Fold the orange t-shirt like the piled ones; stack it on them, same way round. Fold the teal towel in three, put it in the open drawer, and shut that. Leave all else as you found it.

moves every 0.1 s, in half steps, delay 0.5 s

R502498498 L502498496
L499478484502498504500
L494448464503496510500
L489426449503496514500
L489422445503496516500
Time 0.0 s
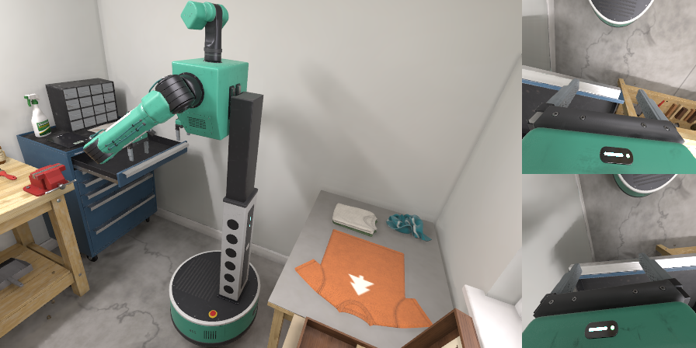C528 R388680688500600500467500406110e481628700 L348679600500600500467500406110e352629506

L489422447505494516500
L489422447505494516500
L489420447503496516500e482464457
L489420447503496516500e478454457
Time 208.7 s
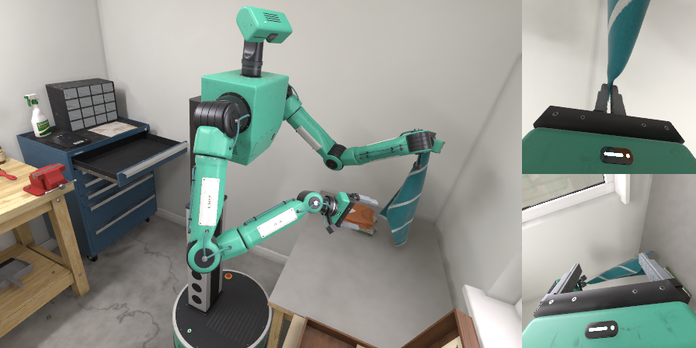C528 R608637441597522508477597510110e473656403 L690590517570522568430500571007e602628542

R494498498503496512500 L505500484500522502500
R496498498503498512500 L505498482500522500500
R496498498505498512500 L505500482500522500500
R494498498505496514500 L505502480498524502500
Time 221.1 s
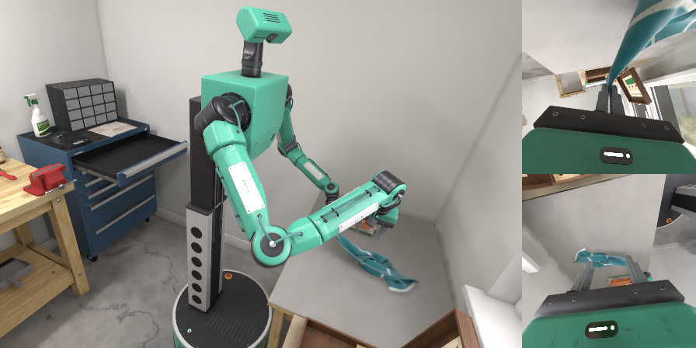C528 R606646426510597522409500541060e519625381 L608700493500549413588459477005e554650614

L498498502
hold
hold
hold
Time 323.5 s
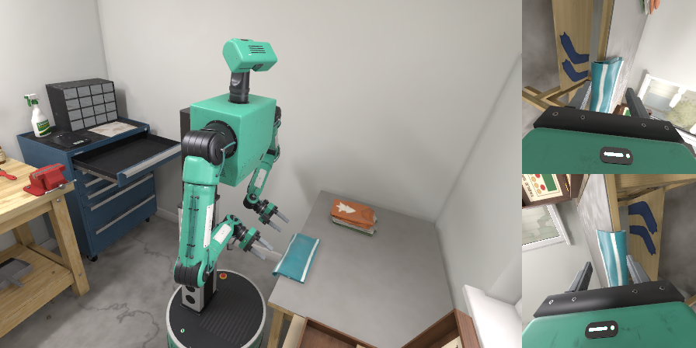C528 R533727477585536462467593515066e463684411 L556726529585536462533407485066e532664630

R523530491495500488500 L521530489495500486500
R518520493496500492500 L519520491
R508508496 L508508494
L500500500500500500500
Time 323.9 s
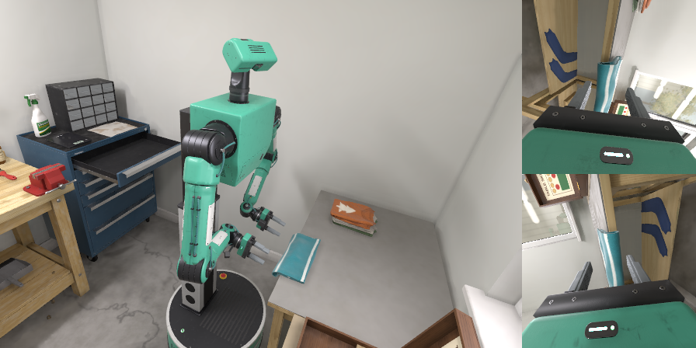C528 R531734478589520460482598508066e464686416 L554733530589521460519402492066e529669625

hold
hold
hold
R502498498 L502500498 B498500500
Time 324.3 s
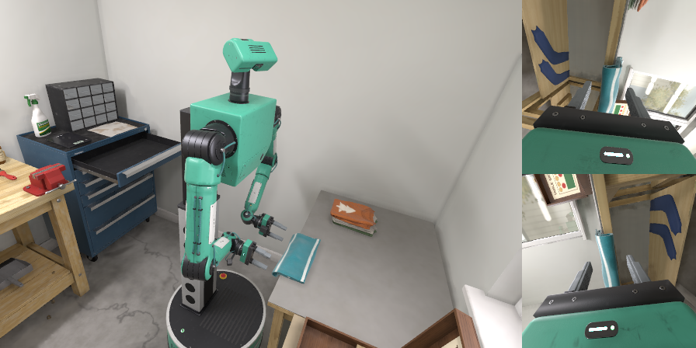C528 R535739477591511459489599504066e466687420 L558738528591512459511401495066e529673619

R506498496 L506500496 B496500500
R508498494 L508498494 B494500500
R510500495 L508498494 B493500500
R512500493 L512498493 B492500500
R517498491 L517498491 B490500500
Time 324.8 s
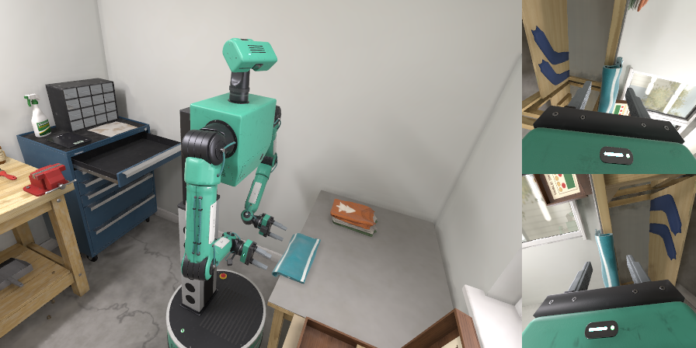C528 R535739477591512459489599504066e466687421 L558738528591512459511401495066e529673619

R519498491 L521498489 B489500500
R519500491e516498493 L521498489 B488500500
R521500489 L523500491 B487500500
R525498487 L525500489 B485500500
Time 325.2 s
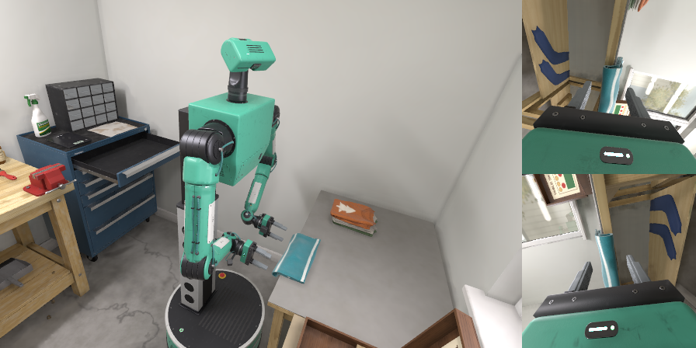C528 R535739477591512459489599504066e465687421 L558738528591512459511401495066e528674620

R525498487 L525498487 B485500500
R527498487 L525498485 B484500499
R529500488 L527498487 B484500499
R529498486 L529500488 B483500500
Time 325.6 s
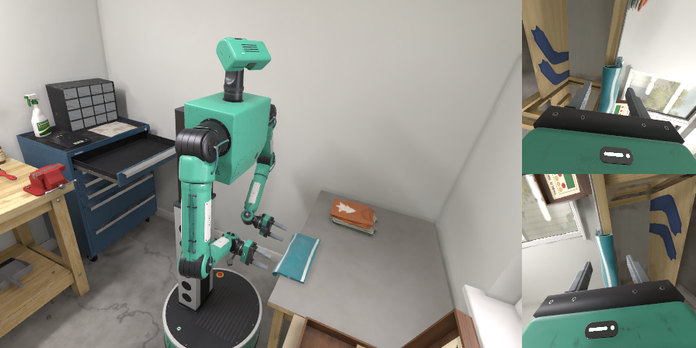C528 R535739476591512459489599505066e463687422 L558738528591512459511401495066e525674621

R529498488 L529500486 B483500500
R529500488 L529498486 B483500500
R529498486 L529498486 B484500500
R529498486e521496491 L529498486e521502489 B484500500
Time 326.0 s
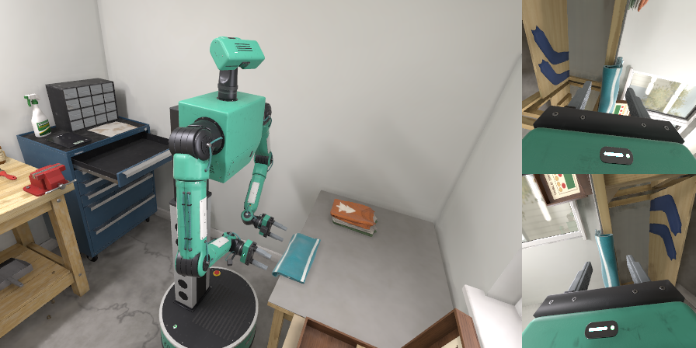C528 R535739476591512459489599505066e460686423 L558738528591512459511401495066e522675622

R527500487e520496493 L527498487 B484500500
R525500489e516496495 L525498489 B485500500
R523498487 L523498489 B486500500
R521498489 L523498487 B487500500
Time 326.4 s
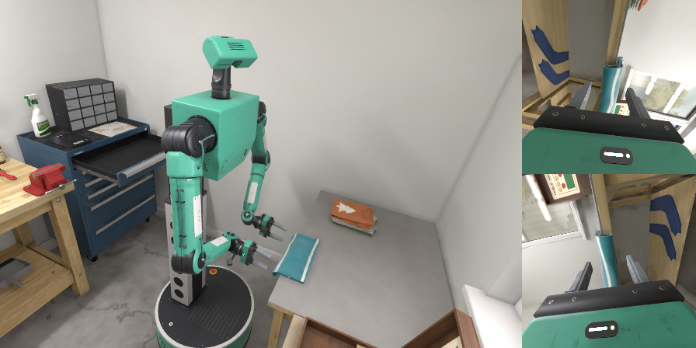C528 R535739476591512459489599505066e456686425 L558738528591512459511401495066e518675623

R521498489 L519500489 B488500500
R519498491 L517498491 B489500500
R514498493 L516498493 B490500500
R512500495 L514498495 B492501500
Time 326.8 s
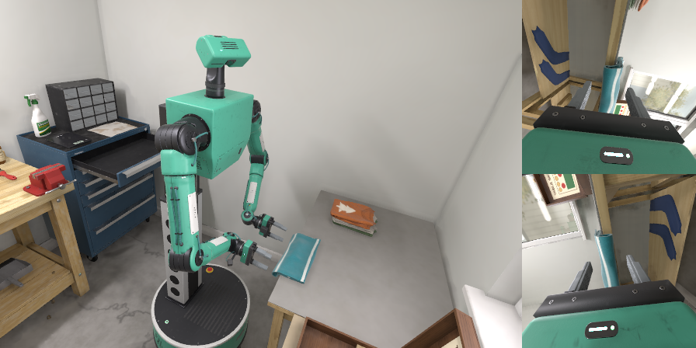C528 R535739476590512459489599505066e454685426 L558738528591512459511401495066e515676624

R510500495 L510500495 B493501500
R508500494 L508500496 B495500500
R504498496 L504498498 B497499500
hold
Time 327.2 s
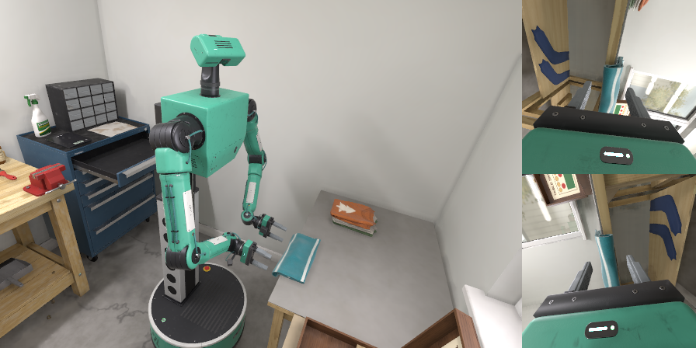C528 R535739476590512459489599505066e452684427 L558738528591512459511401495066e512676624

hold
hold
hold
L498498500
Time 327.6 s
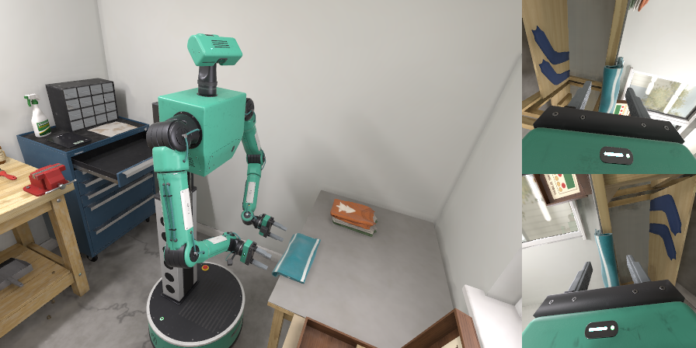C528 R535739477590512459489599505066e450684429 L558738528591512459511401495066e511676625

hold
hold
R500506498498500494494 L502504500498500494494
R502512498495500488500 L504510500495500488500
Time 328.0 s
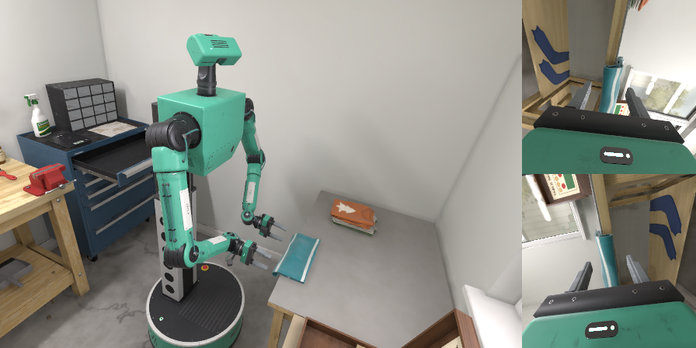C528 R535739476590512459489599505066e450684428 L558738528591512459511401495066e510676625

R504514498493500486500 L504514500493500484500
R506512498493500484500 L506514500493500484500
R508512496493500480500 L508512498491500481500
R508510496491500477500 L510510499491500479500
R510508495489500477500 L512508497491500477500
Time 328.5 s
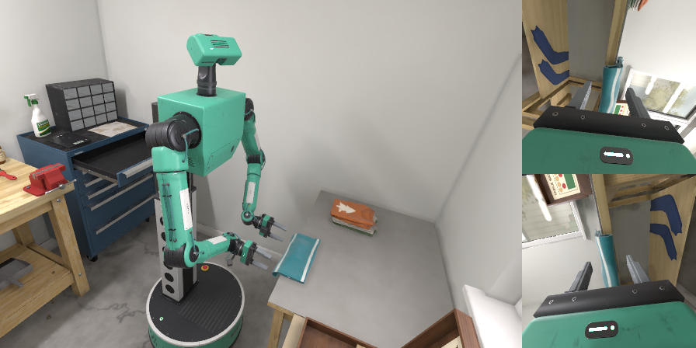C528 R535739476591511459490599505066e450684429 L558738528591512459511401495066e510677624

R514504495489500475500 L514504497489500475500
R519498491489500473500 L516496493487500473500
R521492489487500473500 L520490493488498471500
R523488489487500473500 L523488491487498473500
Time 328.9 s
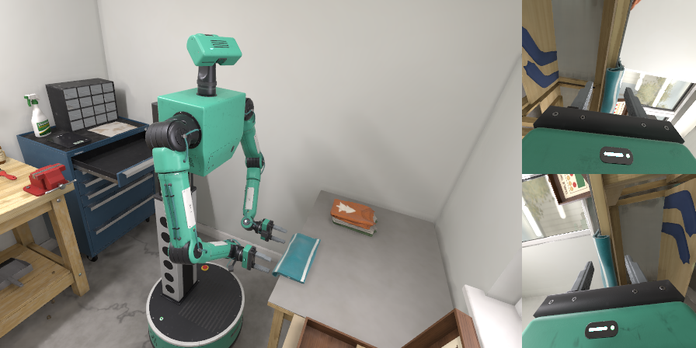C528 R537742476591496459504600499060e452686436 L560742528591496459497400502060e510680618

R523484489489500475500 L523484491489500475500
R514478493491500479500 L514478493491500479500
R506472496495500486500 L508472496493500484500
R502466498498500496500 L502466498498500496500
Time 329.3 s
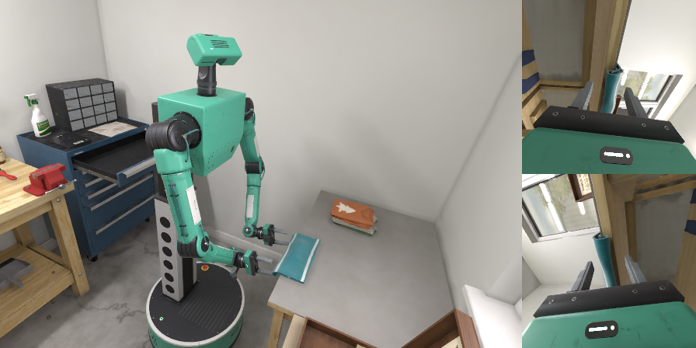C528 R540744474589476460522597491060e457687445 L563743527589477460479403510060e510684608

R500462496502502506500 L502462500504500506500
R500466496505502510500 L500466500505500510500
R500476498505500512500 L500476498505500512500
R500486500504498508500 L500488498
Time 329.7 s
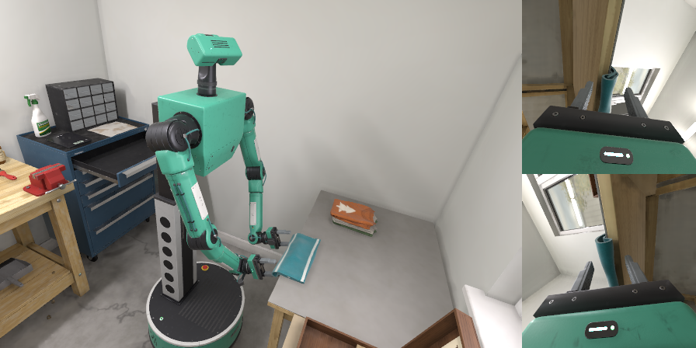C528 R545740472583457464539590483060e463687455 L568740526583458463461409517060e512686597

hold
L498498500
hold
hold
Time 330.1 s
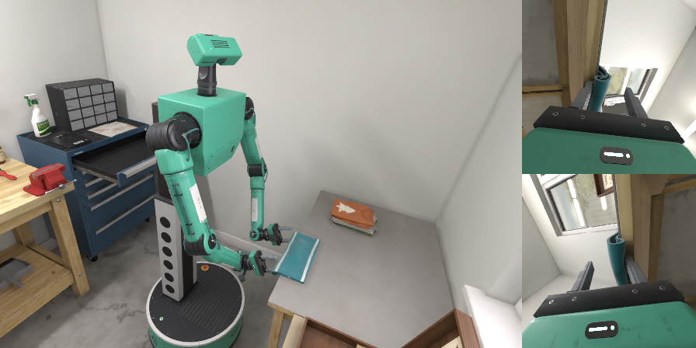C528 R546733472583459462537591483060e462686445 L569733525583459463463409517060e514684604

R496496500502500502500 L494496502502500504500
R494494502502500506500 L490494503504500506500
R494494502503502510500 L488492505505500510500
R494494502505500512500e497494478 L488492505505500512500
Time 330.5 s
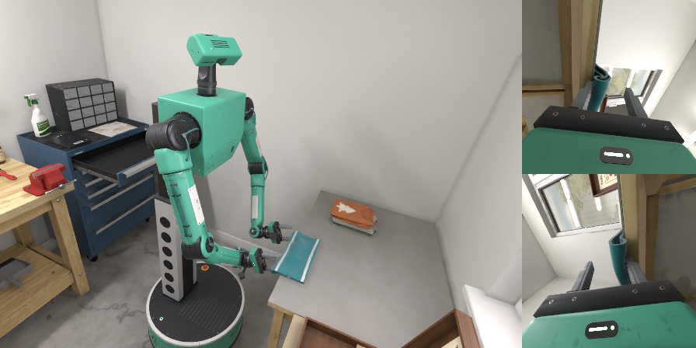C528 R546732472585463462534593485060e461685441 L569731525585463462466407515060e514683607

R492494502505500512500 L486494505505500512500
R492494502505500512500 L486494505507500512500
R492496504507500512500 L486494505507500512500
R494494502505500512500 L488494505505500512500
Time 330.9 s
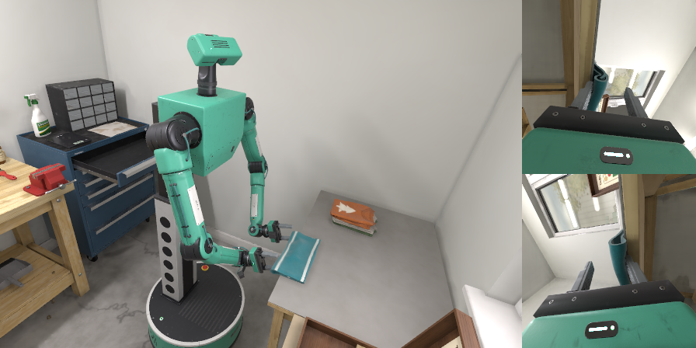C528 R545731472586466462531594486060e460685439 L568731526586466461469406514060e514682609

R496496502503500510500 L490496503503500510500
R496498500504500508500 L492498504504500508500
hold
hold
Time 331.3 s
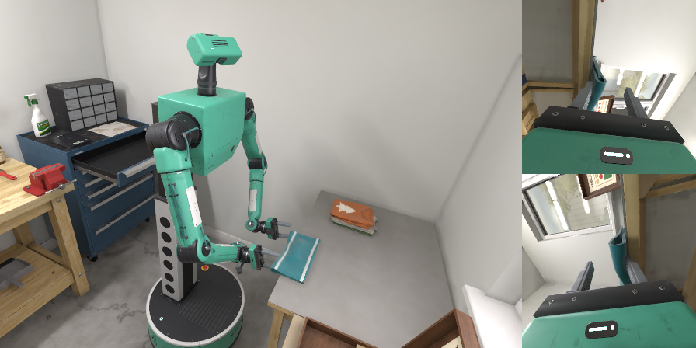C528 R544730472589476460521597490060e459684435 L566730527589477460479403509060e513680616

hold
hold
R514500495502500502500 L527502487502500502500
R527502487502500504500 L549504477502500506500
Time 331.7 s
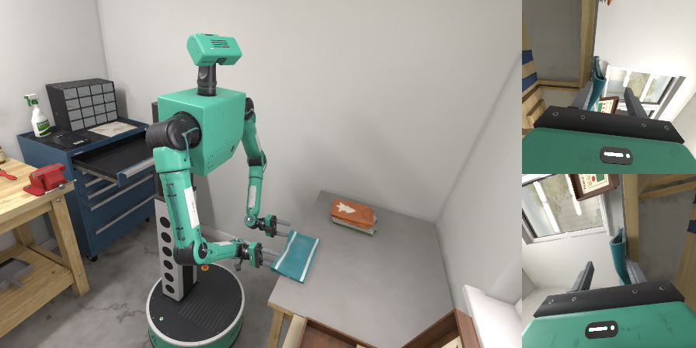C528 R544730473590485459514599493060e457683431 L564729528590485460486401506060e512678620

R523500489502500504500 L541502480502500504500
hold
R498498500
hold
L504496498
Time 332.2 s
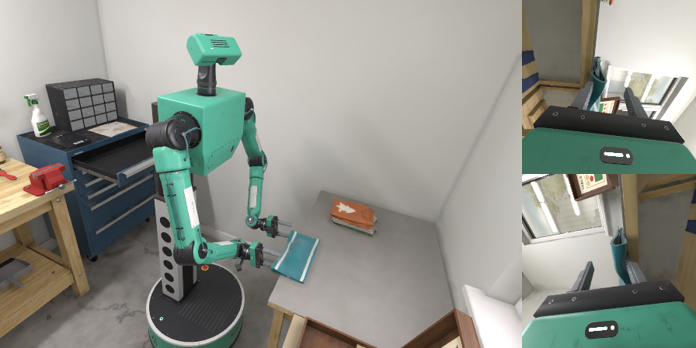C528 R546730472590486459513599494060e457683431 L568730526590486460487401505060e513678620

hold
hold
R500498498
hold
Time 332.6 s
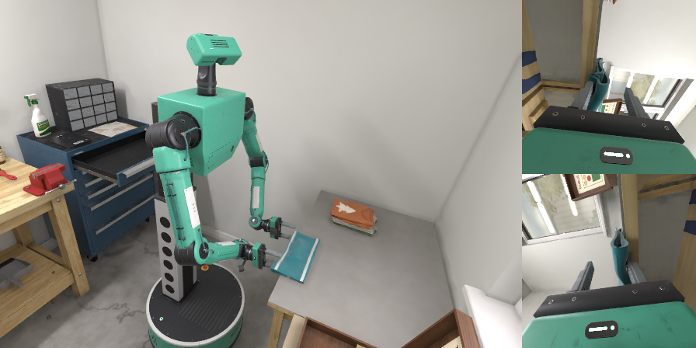C528 R548731471590487459512599495060e458682430 L570730525591488459489401505060e515678618

hold
R498500500
hold
R498502500500500500460 L504498498500500498460
R500504500502500502460 L504502496500500500460
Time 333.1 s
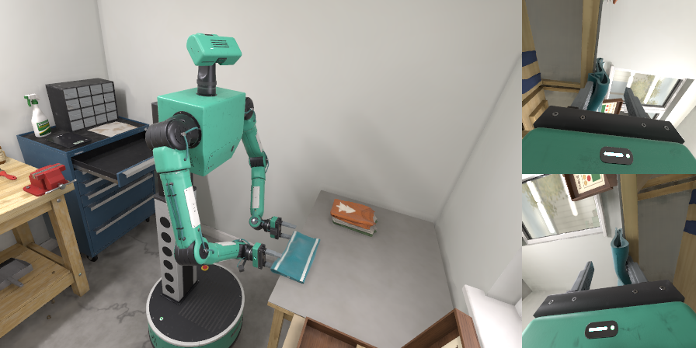C528 R548731471590487459512599495060e458682430 L570730525591488459489401504060e515678618

R500510500502500504460 L506506496500498502460
R500512500502498504476 L502512498502498504470
R498514500502498506500 L502514500502500504500
R498514498504500506500 L502514500502500504500
R500514498504500506500 L502512498502500504500
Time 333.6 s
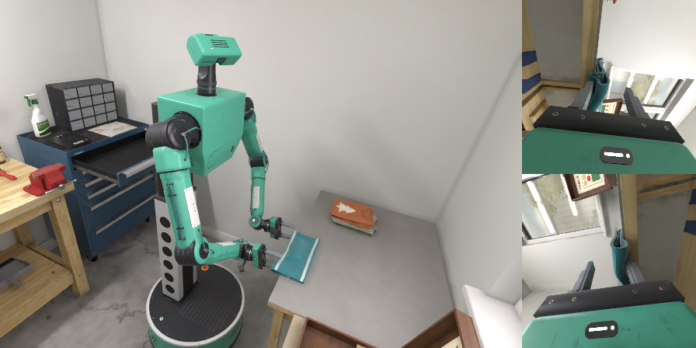C528 R548731471590487459512599495046e458683431 L571731525591489459489401504052e515678618

R500512500502500504500 L502510498502500504500
R500508500 L502508498
R498504500500500502500
hold
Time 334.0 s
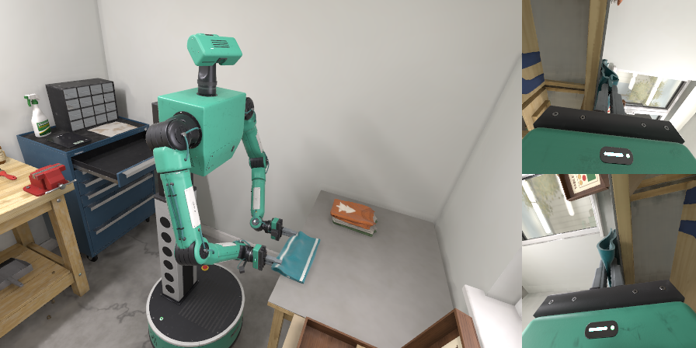C528 R548734471591491460508600496008e458683431 L572733524591491460492400504005e515678617

hold
hold
hold
hold
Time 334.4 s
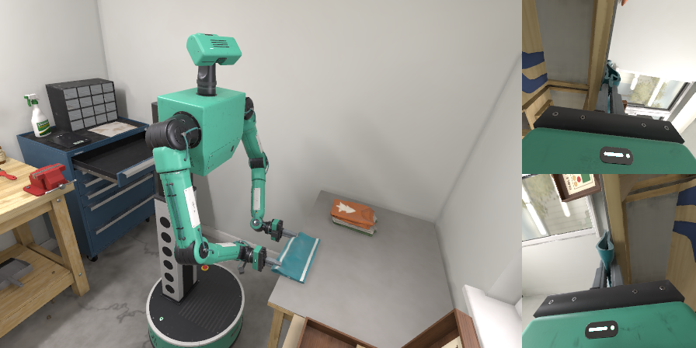C528 R549736471591494460506600498008e458683432 L572735524591493459494400503005e515679616

hold
R498492500504500508500 L496496504503500510500e507492516
R496484500509500517500 L490490505509500519500
R494478502511500523500e492488461 L485484509511500525500
R492476502511502525500e492486461 L481480509513500527500
R490474503512500529500e490486465 L481478509512500529500
R490476503513500527500e490488467 L482478507512500529500
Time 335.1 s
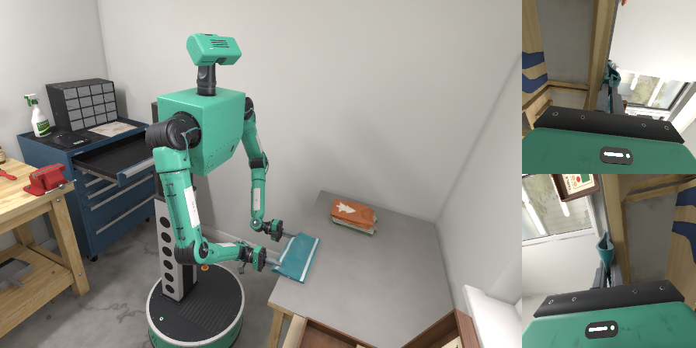C528 R548736471591494460505600497008e458683432 L572735524591493459494400503005e515679616

R490480503511500523500 L486478505511500525500
R492484504509500519500 L490482503509502521500
R494490502505500512500 L494490502
hold
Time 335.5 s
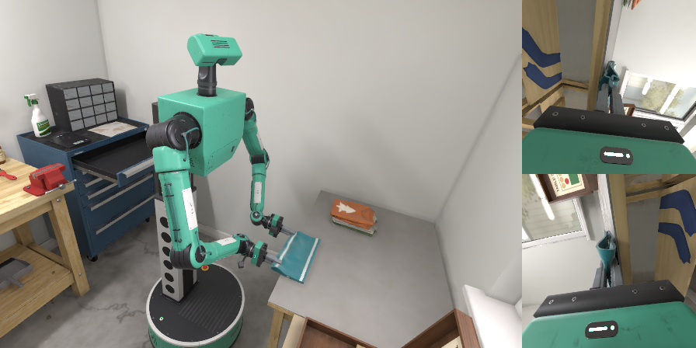C528 R548733471591511459490599505008e456681424 L570733525591511460510401495005e516675624

hold
L498498500
hold
hold
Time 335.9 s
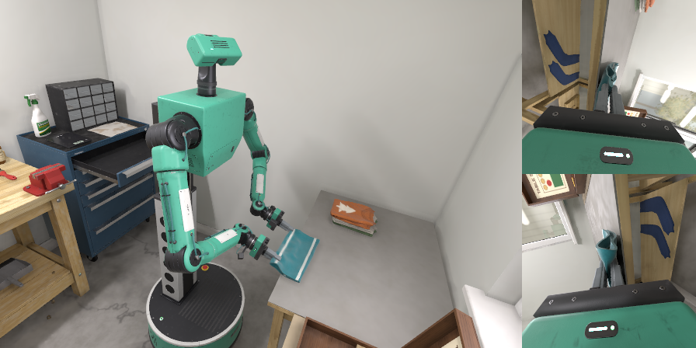C528 R546729472587530461473595513008e454679419 L567729526587531461528405487005e517670631

hold
R496500500
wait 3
R502492498500500500500 L502490498
R506484496498500498500 L508484496500498498500
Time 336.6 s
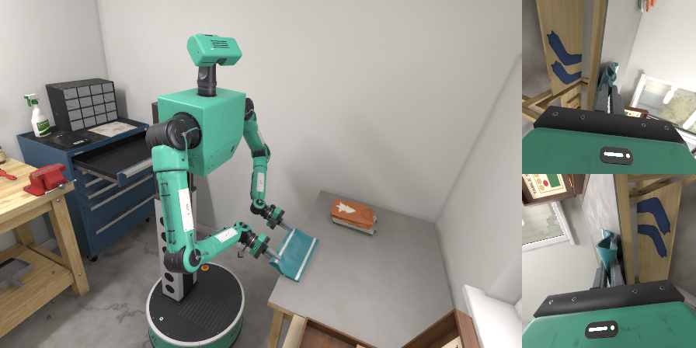C528 R546728472586532461471595513008e454679418 L567728527586532461529405487005e517670631

R510480495498500496500 L510480495498498496500
R510480495498500494500 L510478493498500494500
R510478493498500494500 L512476493498500494500
R510476493496500494500 L512476495498500494500
R514474493496500494500 L514474493496500494500
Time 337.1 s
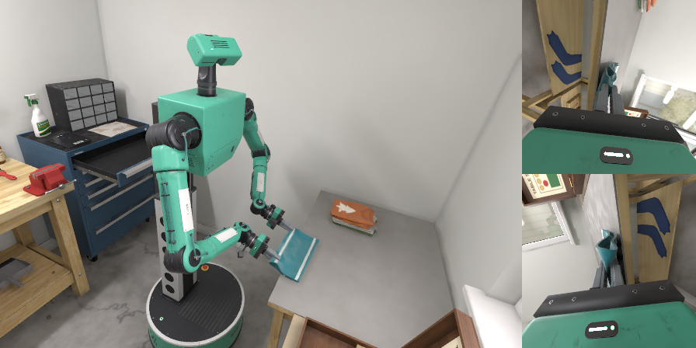C528 R546728472587532461471595513008e454679418 L567728526586532461529405487005e517670631

R516474493496500494500 L516474493496500492500
R517472491498500494500 L519472491
R517472491498500494500 L521470489498500494500e516496493
R521470489496500494500 L523468489496500494500e518496493
